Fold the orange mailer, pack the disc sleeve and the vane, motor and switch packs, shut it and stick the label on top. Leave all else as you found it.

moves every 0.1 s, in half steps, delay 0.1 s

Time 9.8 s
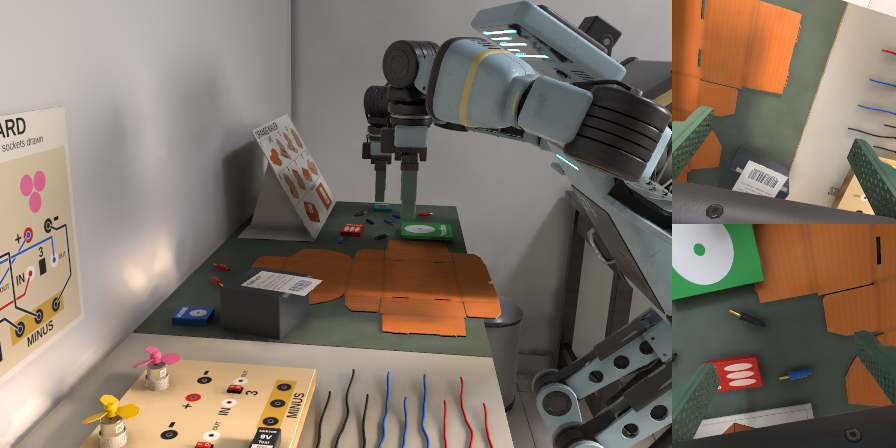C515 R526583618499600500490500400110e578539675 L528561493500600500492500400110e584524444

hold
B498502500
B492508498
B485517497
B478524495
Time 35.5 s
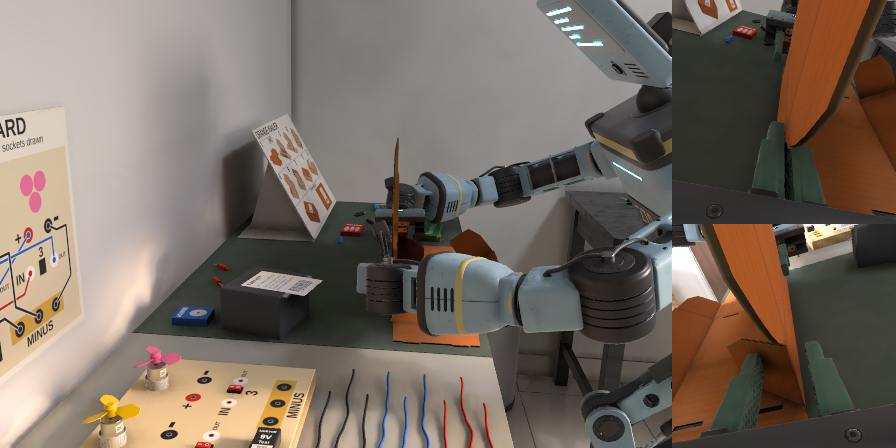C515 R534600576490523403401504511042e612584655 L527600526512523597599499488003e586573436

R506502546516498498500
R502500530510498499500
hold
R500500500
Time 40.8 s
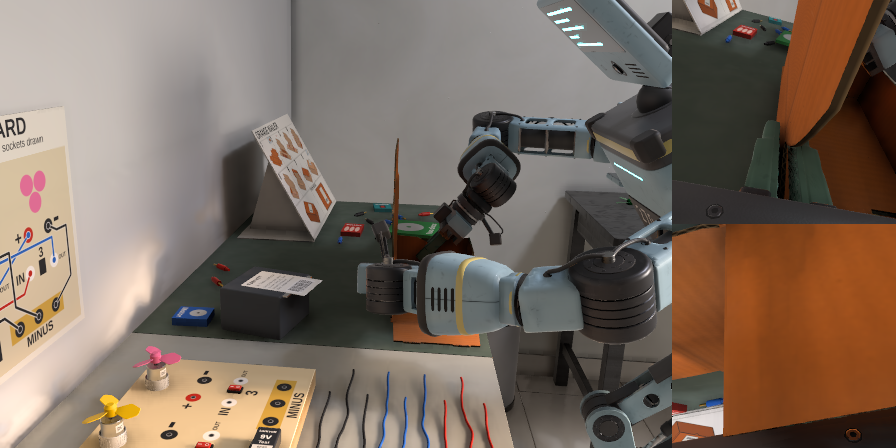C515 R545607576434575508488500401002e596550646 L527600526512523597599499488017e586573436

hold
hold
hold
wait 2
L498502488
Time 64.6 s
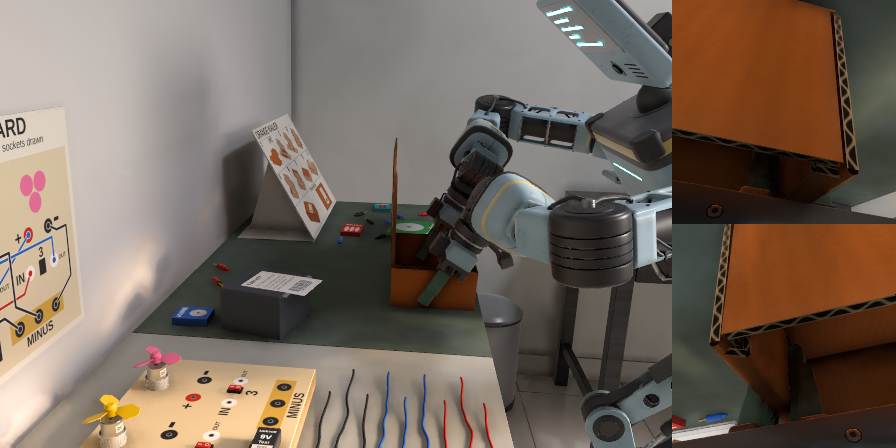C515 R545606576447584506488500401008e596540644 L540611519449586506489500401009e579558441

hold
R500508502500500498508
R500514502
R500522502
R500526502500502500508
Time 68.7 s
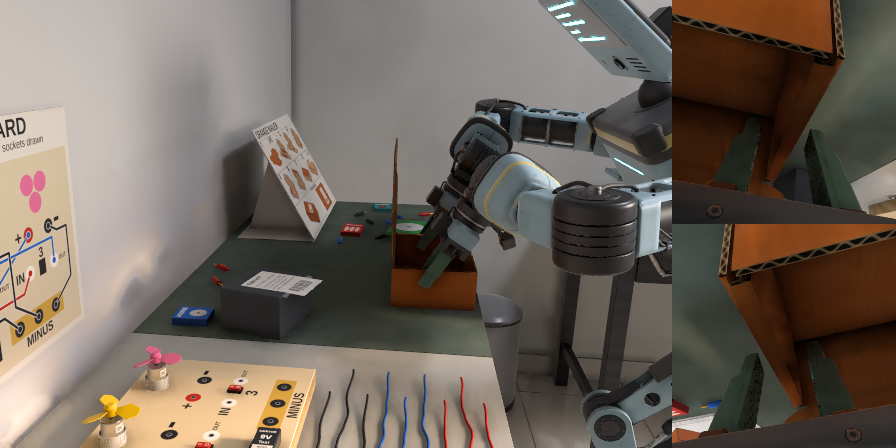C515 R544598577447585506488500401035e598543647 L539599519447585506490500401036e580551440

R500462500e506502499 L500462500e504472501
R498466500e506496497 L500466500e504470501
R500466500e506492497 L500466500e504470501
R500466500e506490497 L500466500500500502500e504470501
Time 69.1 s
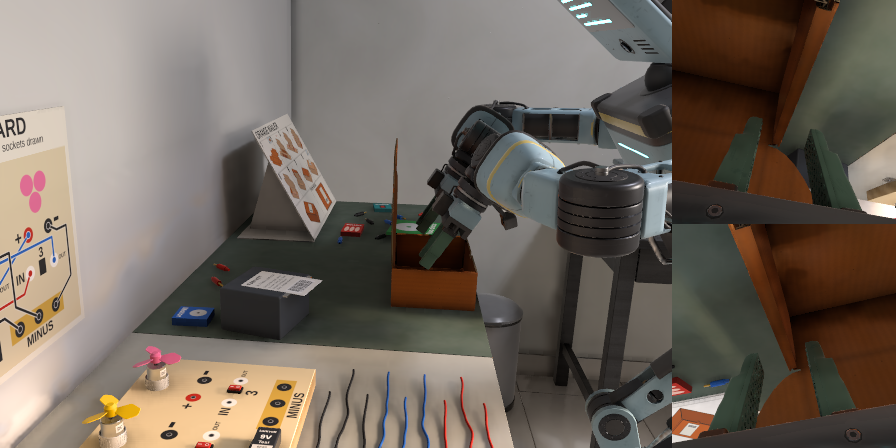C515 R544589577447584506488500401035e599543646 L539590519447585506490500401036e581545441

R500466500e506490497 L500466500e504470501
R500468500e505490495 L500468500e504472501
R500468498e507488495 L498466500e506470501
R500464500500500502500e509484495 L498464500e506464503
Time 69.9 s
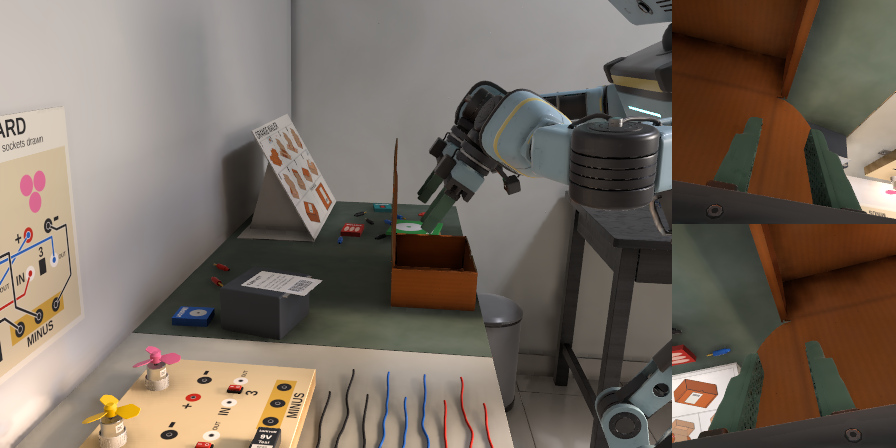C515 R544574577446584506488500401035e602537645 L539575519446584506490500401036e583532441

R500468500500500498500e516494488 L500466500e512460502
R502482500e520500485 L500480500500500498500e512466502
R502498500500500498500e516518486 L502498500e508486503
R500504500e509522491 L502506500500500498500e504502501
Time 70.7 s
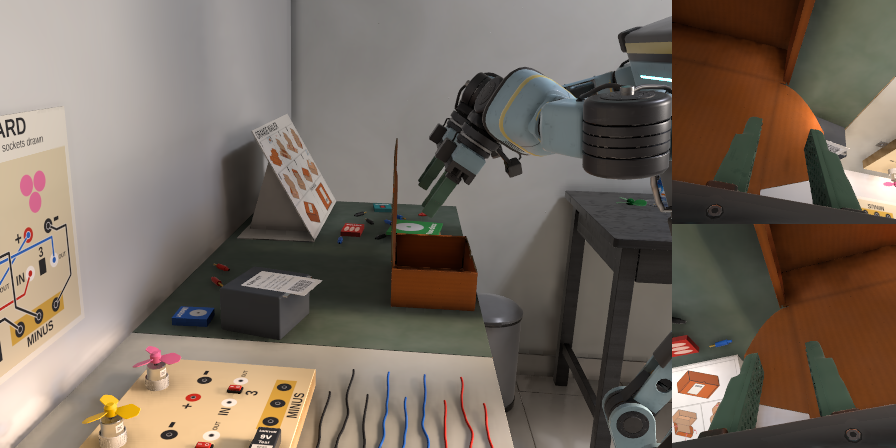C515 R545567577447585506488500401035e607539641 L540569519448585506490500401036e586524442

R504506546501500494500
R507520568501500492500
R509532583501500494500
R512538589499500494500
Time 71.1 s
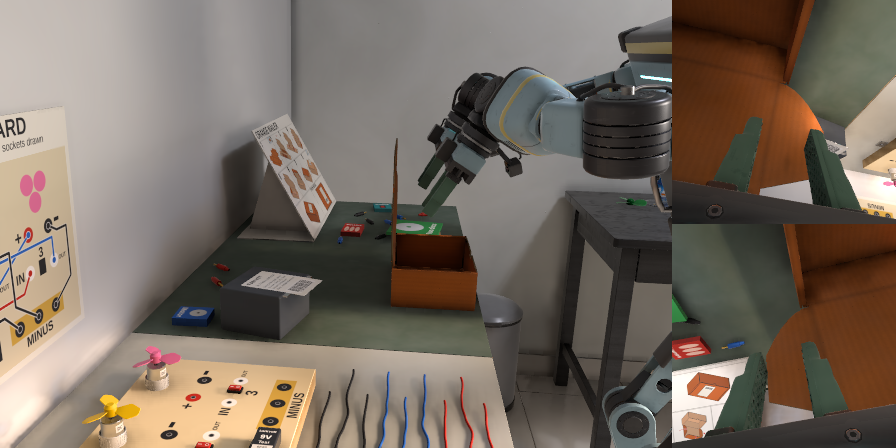C515 R545570585451587507488501401029e611539647 L540569519447585506490500401036e586524442

R514542591499502494500
R514544591501502494500e554500557
R514544591501500494500e556496555
R516542591499500496500e557496551
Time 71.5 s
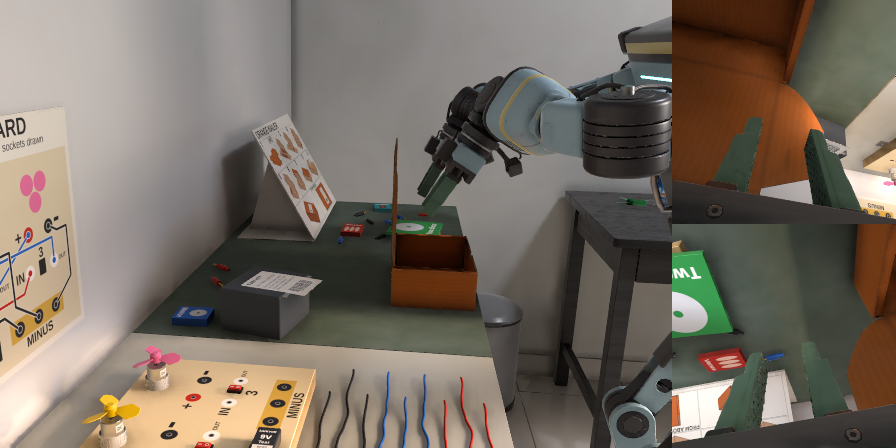C515 R548580608455589507488502401029e625541663 L540569519447585506490500401036e586524442

R516542589497500496500
R516544587497500496500
R515542583
R513540565498500498500
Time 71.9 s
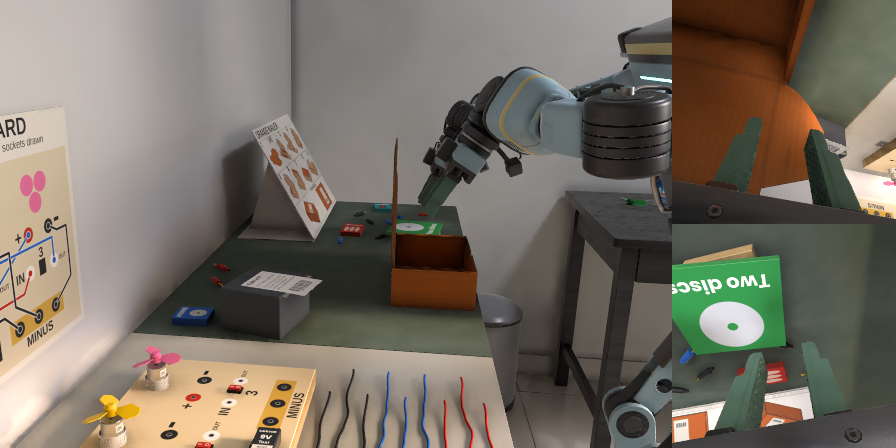C515 R552590627457590506488501401029e638540672 L540569519447585506490500401036e586524442

R510540545
R505552524
R501560508
R500554500
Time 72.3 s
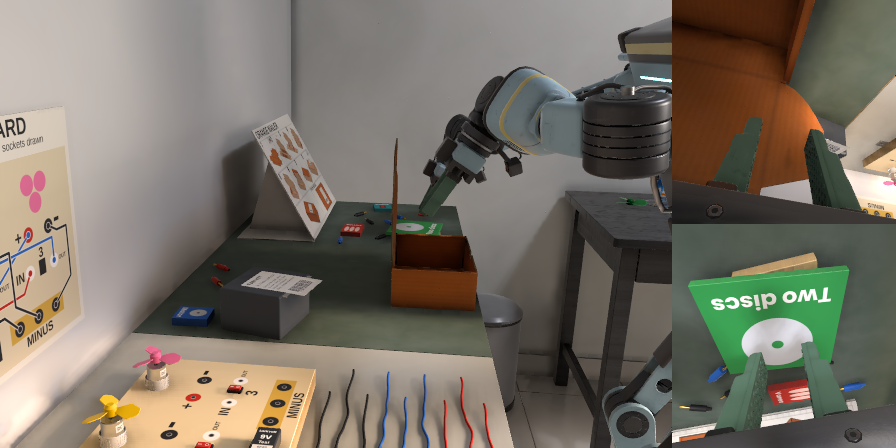C515 R553600635458591505488500401029e642543673 L540569519447585506490500401036e586524442

R500536500
R500518500
R502506498
R511506494
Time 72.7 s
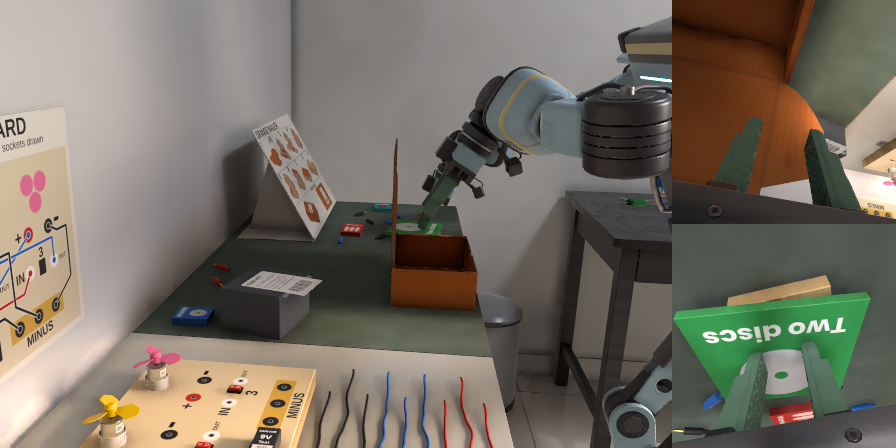C515 R553606635458590505488500401029e642545672 L540568519447585506490500401036e586524442

R520506487e507496505
R526506486e509494507
R528506484
R528506484
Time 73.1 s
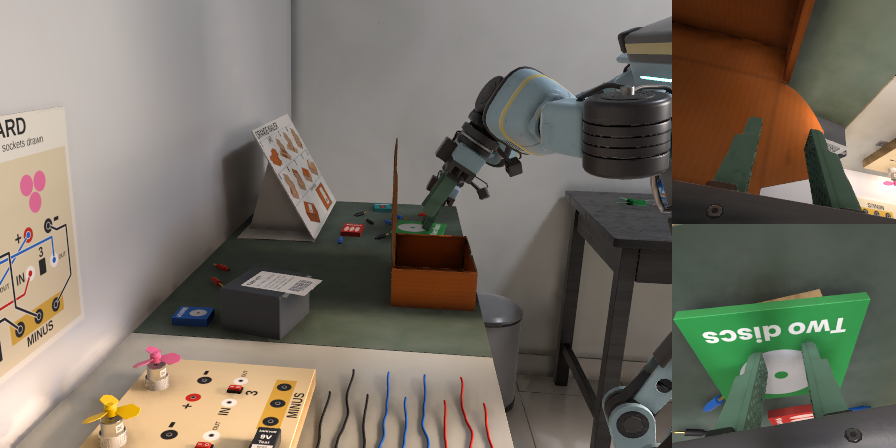C515 R556606633457590505488500401029e643544673 L540569519447585506490500401036e586524442

R526506486
R517506492
R508504497
R504492497
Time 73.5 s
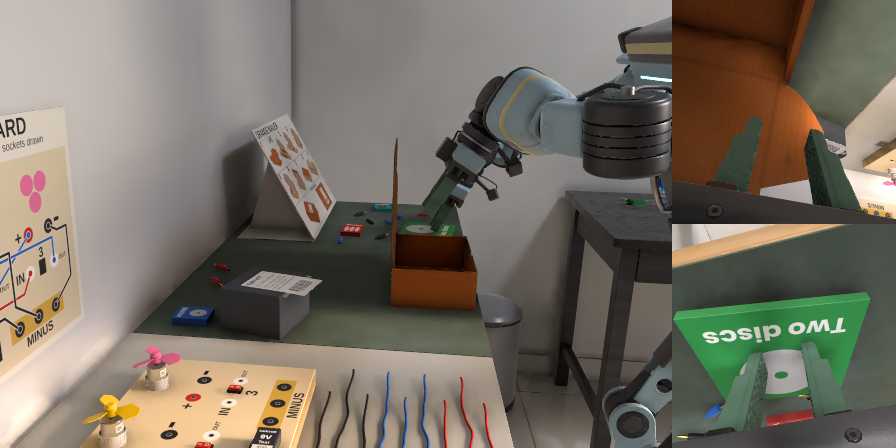C515 R560606631457590505488500401029e645544674 L540569519447585506490500401036e586524442

R504476497
R500450500
R500440500
R500460500
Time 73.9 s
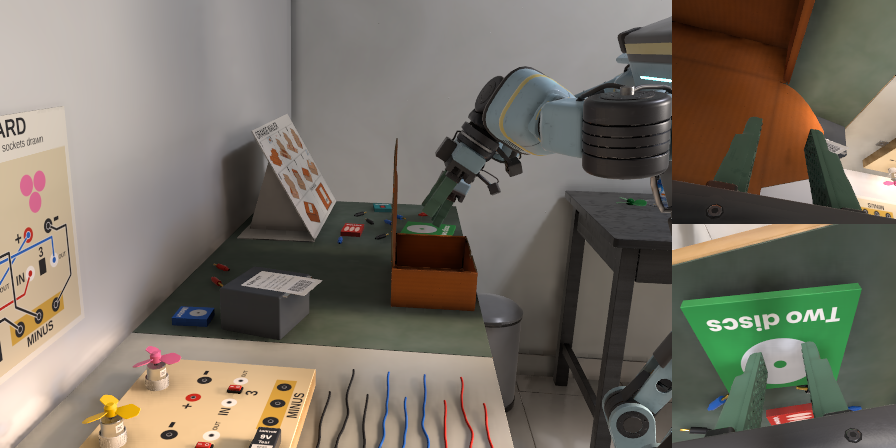C515 R561601631458591505488500401029e645542675 L540569519447585506490500401036e586524442

R500486500
hold
hold
R500500498487508510500 L513512480497500496504
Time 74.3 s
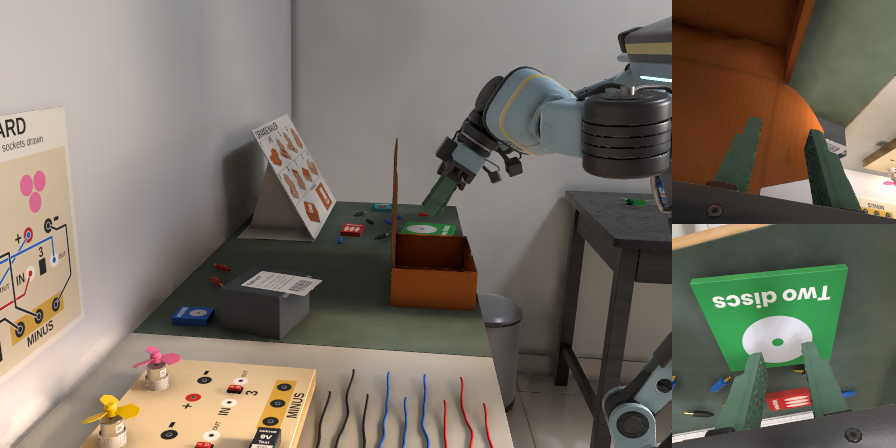C515 R561596631458591505488500401029e645540675 L540569519447585506490500401036e586524442

R501500494475516522500 L529528460495498495500
R509500491466520529500 L541548444493496493500
R511500488458520534500 L546562437493496491500
R513502488456520534500 L547570433495498491500
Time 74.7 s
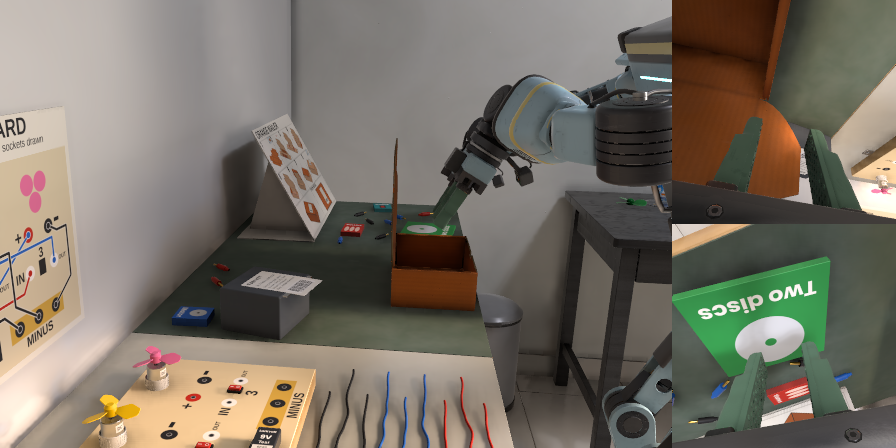C515 R562596629444582493478478405029e656540679 L546576510451587501491497400036e592527434

R514500488456520532500 L548574435497498490500
R516500488456520530500 L548578435497498490500
R519500489457520528500 L548580437497500490500
R521502489459520524500e550518497 L546578437499500490500
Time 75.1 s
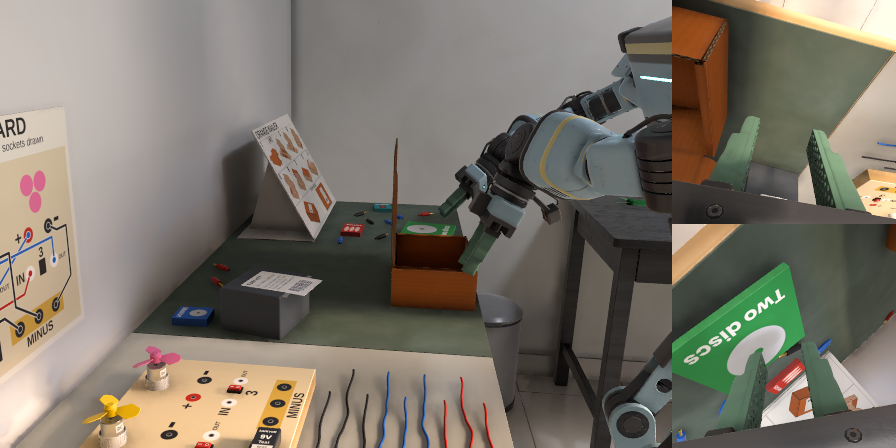C515 R565596627425562480474443422029e669542681 L557592496457590498492494400040e601532423

R521502489461520522500 L544580437500500488500
R519502491463522521500 L542582440500502488500
R521504493462524519500 L542584442502502488500
R524506495460528518500 L541584444502502488500
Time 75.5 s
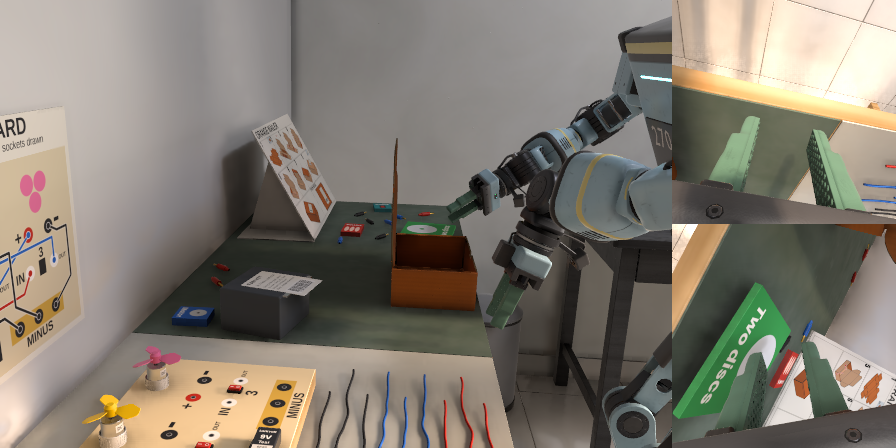C515 R569596625414545476475422443029e678548679 L565608485464593498491495401040e609534416

R526508496460530518500 L537580446505504489500
R528510498464534517500 L532570455505504489500
R530510500466536515500 L525554464505504491500
R530512500467538513500e578584364 L514530482
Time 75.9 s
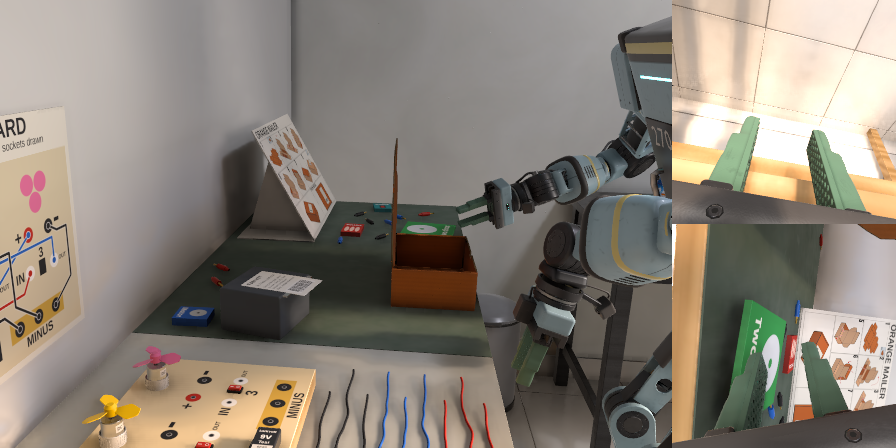C515 R576598624404526488477405477029e701572656 L574626472473596502488499401040e619536410

R528514500471540512500e566572350 Le498496500
R527516502477542509500e550560338
R523518503483542506500e532546336
R510522503494534501500
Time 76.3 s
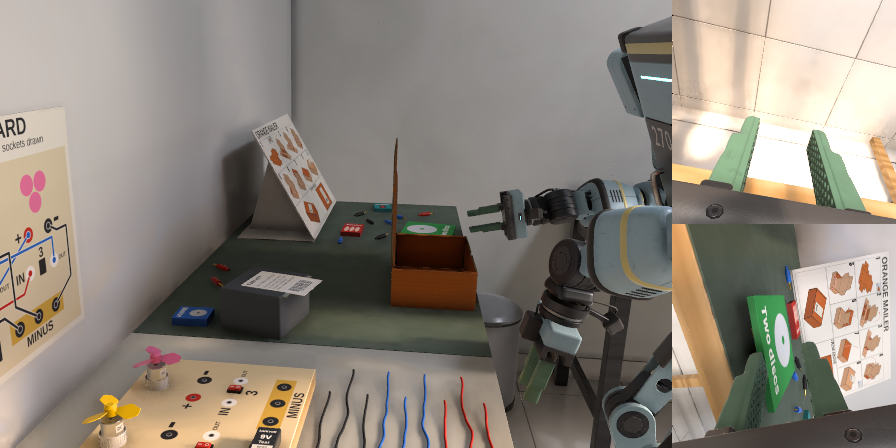C515 R582601625402519512482402503029e713585624 L576628471474596504487500401040e619536410

R499522504503522495500
R495514505503512495500
hold
R500500500500500500500 L500500500
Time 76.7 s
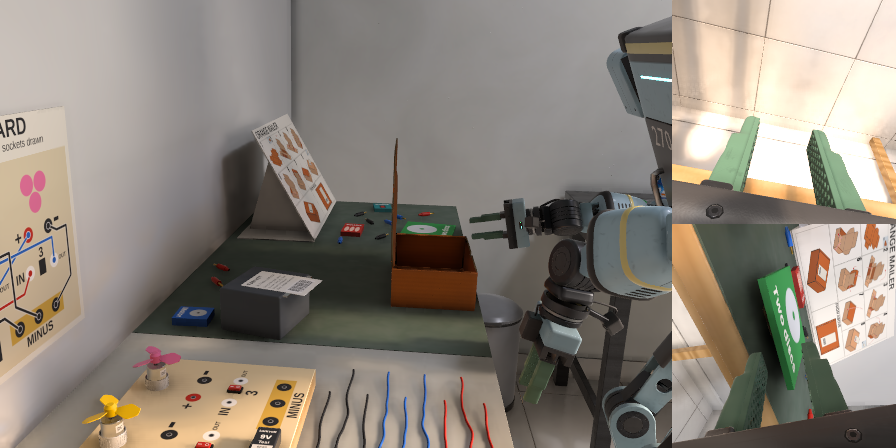C515 R582605626406520526481402506029e711588613 L576628471474597503487500401040e619536410

hold
R498502500
R481506507
R463512511
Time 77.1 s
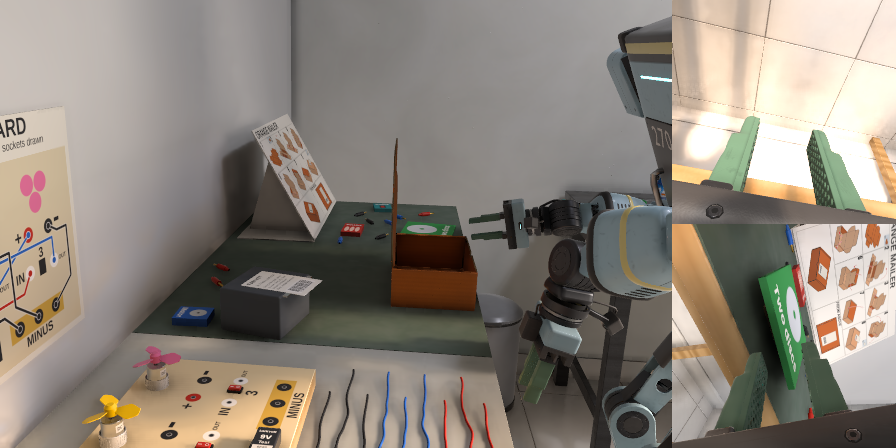C515 R581605626406520526481402505029e710588614 L576628471474597504487500401040e619536410

R459516512
R463514511
R463508511e464510517
R461508513e461510522
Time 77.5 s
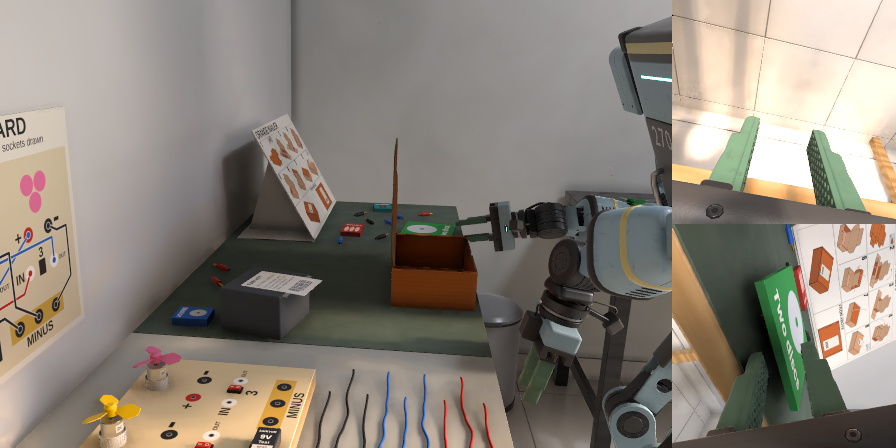C515 R574607628405520526481402505028e704590615 L576628471474596504487500401040e619536410

R463508511e464508517
R469506510500500500479e471506512
R479506507
hold
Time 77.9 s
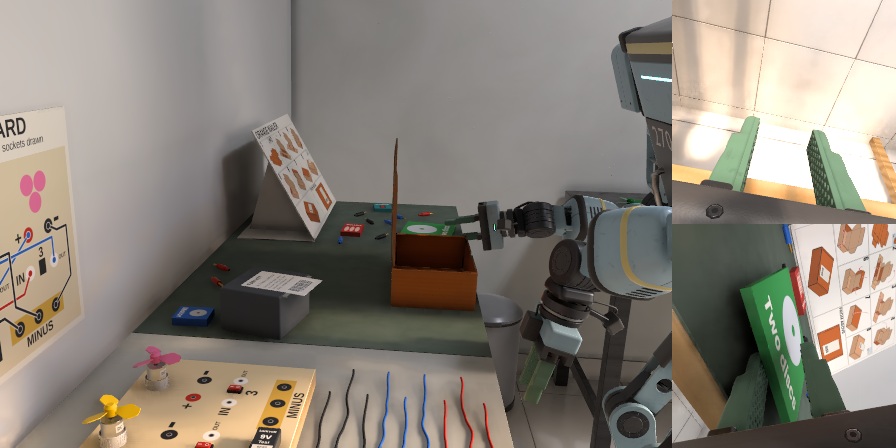C515 R567608630405520526481402505013e696592619 L576628471474597503487500401040e619536410

R498500500
R504500499
R504490499503500504500
R504476499503500510497
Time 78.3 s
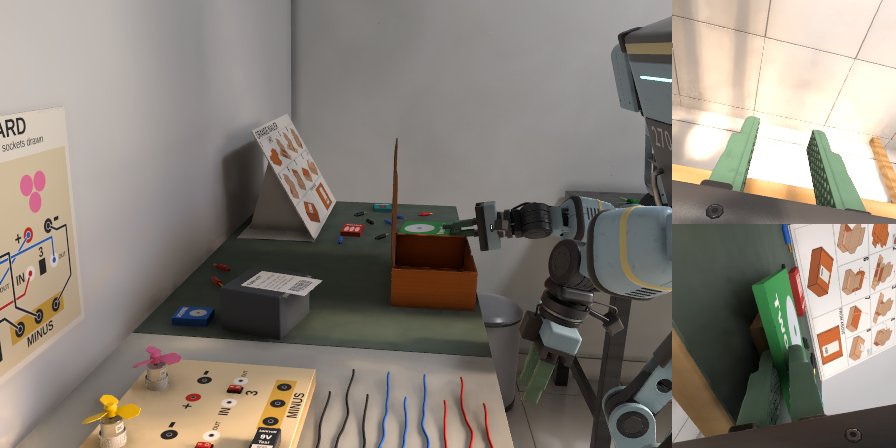C515 R566607630405518526482402505009e696592618 L576628471474597504487500401040e619536410

R504464497501502510500
R502456498501500506500
R500470500
hold
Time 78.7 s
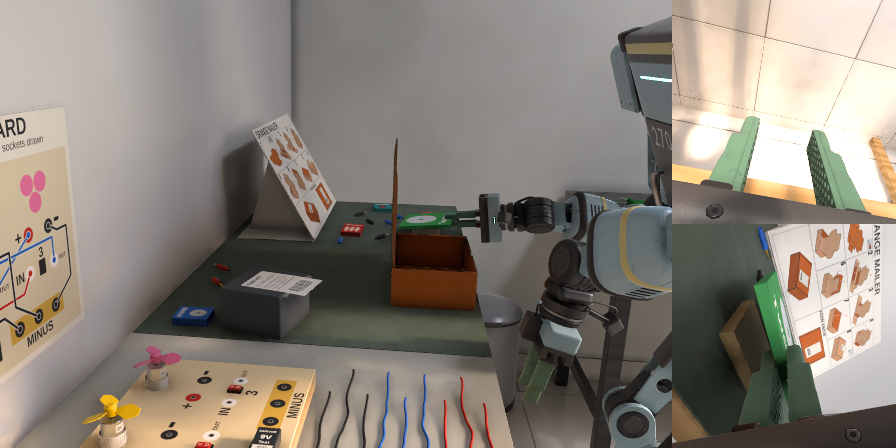C515 R567599630404513526488401503007e697592616 L576628471474597504487500401040e619536410

hold
hold
R503476490505488495500
R507454477511474490500e502462633
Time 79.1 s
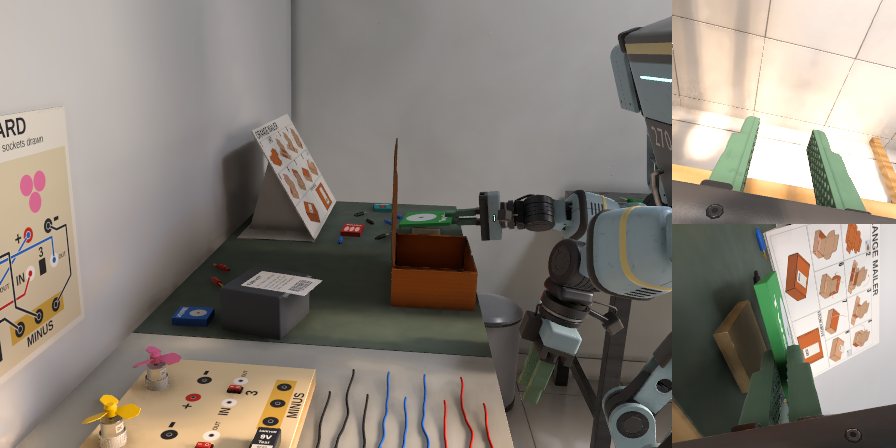C515 R567599629404513525487401503007e697592617 L576628471474597504487500401040e619536410

R507444465512466484500
R504444453513462480500
R500446443517458477500
R498448438519454475500
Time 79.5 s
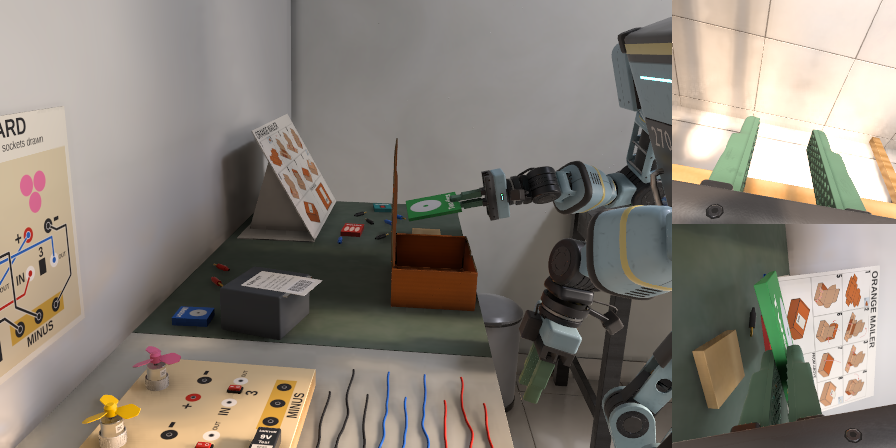C515 R568585619403526499475404485007e691577655 L576628471474597503487500401040e619536410

R496450438517454475500
R496452438517456475500
R493456436515458476500
R491458437515458474500
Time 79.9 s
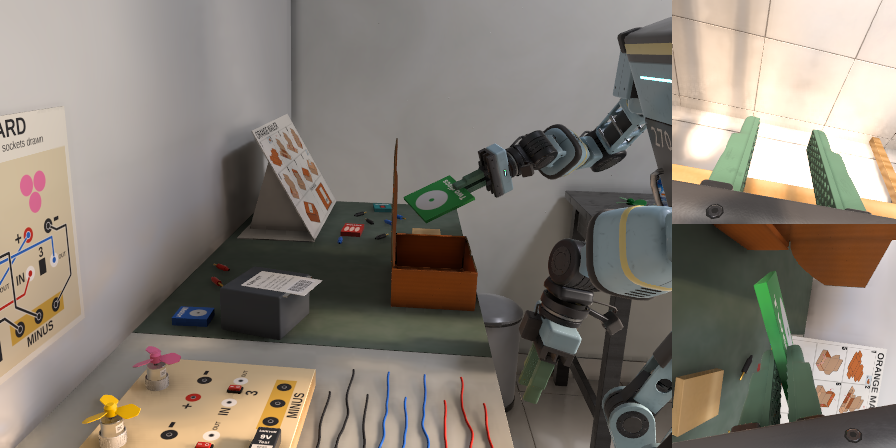C515 R568576608413542476467412466007e676562671 L576628471474597503487500401040e619536410

R489460437513456474500
R487462435511456474500
R486464429511456474500
R484466426511454474500e393476470
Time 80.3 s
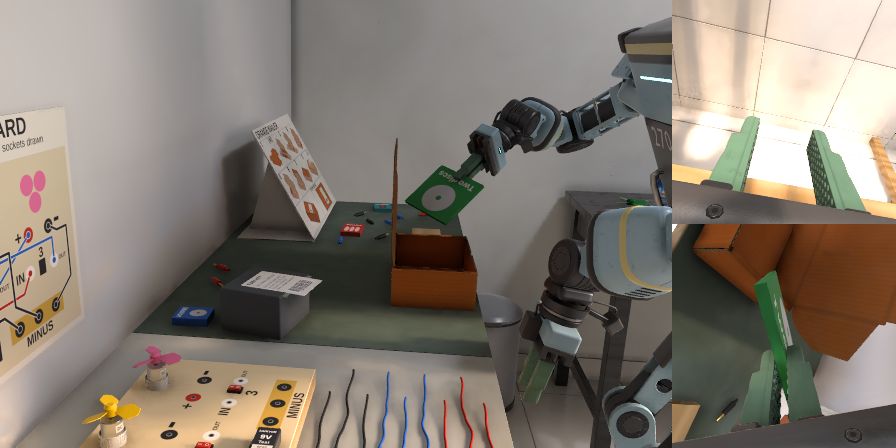C515 R566567592437563455465425444007e650550673 L576628471474597503487500401040e619536410

R482470424508452473500e391478458
R479474422506450473500
R477482420504450473500
R473486419503452477500
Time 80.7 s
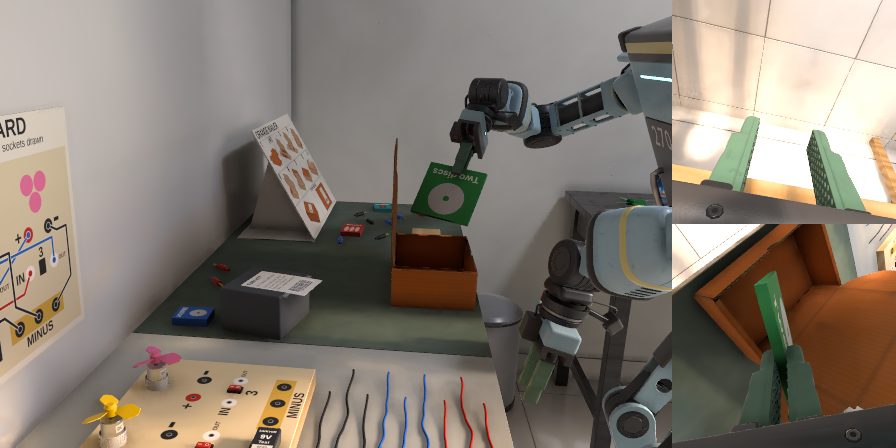C515 R561562575471576442475435428007e627546661 L576628471474597503487500401040e619536410

R467498420500454482500
R461512419496460486500
R453530420491476495500
R449546422486492504500
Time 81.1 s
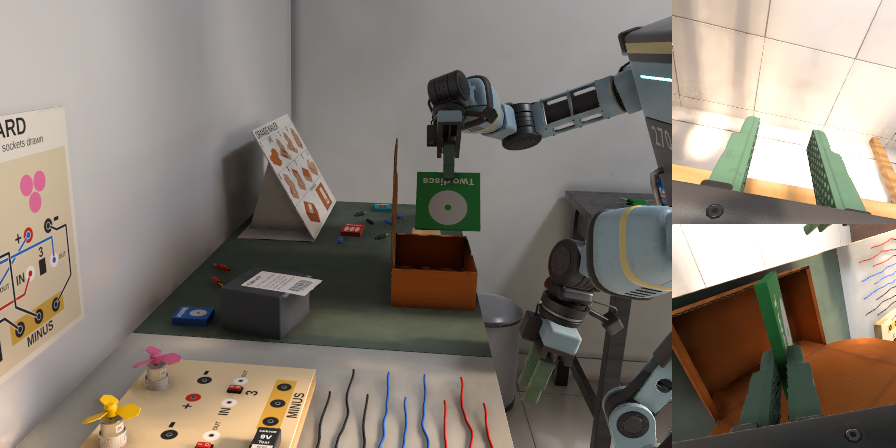C515 R553564557496576435489435425007e611546642 L576628471474597503487500401040e619536410

R457562433487500508500
R468566446491504509500
R482544470495504507500
R493516493
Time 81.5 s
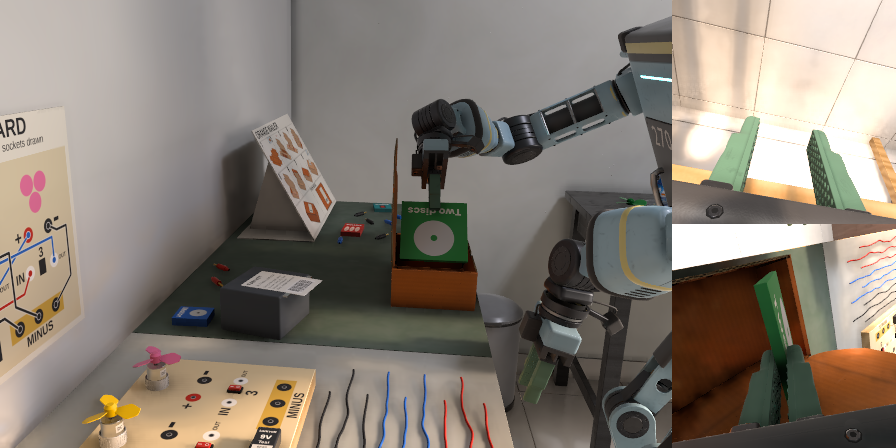C515 R546575546493571430492430429007e609552633 L576628471474597503487500401040e619536410

hold
hold
hold
hold
R501528490
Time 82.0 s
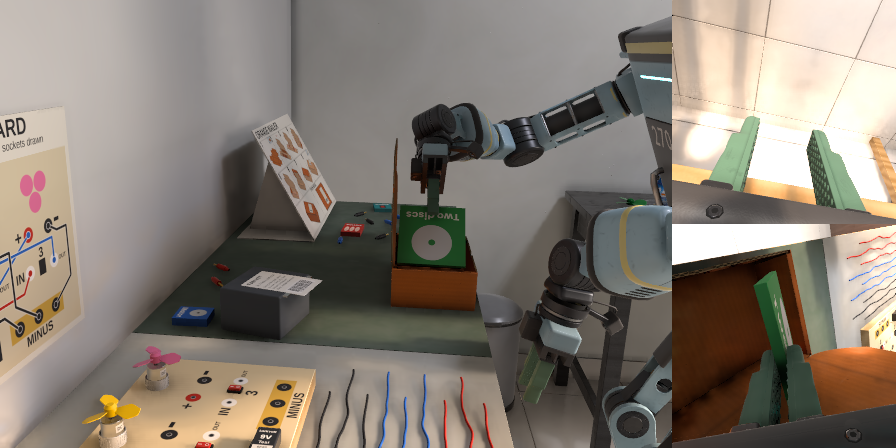C515 R546576546492571430492430429007e610553632 L576628471474597504487500401040e619536410

R502554482500498500500
R503562479
R500554486e504516487
R499542492
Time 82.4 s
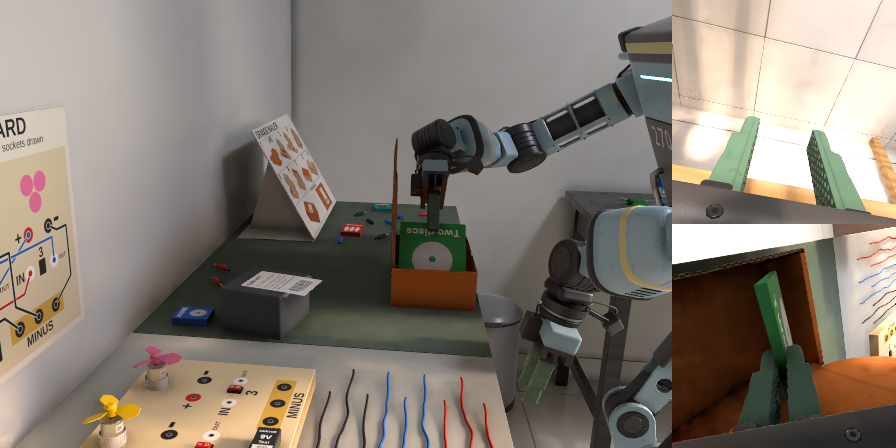C515 R546585543493571430493430429007e611557629 L576628471474597503487500401040e619536410

R499528494500500500513
R499514496
R500506500
hold
